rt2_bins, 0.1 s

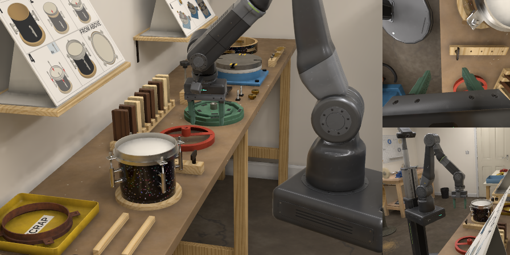R 438 35 1005, 8 -15 -99, 89 47 1, 70. Base. Camera -594 1350 1618, 60 -72 -36, -78 -63 -3

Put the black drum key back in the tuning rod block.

0 123 126 133 126 126 129 94 128 128 128
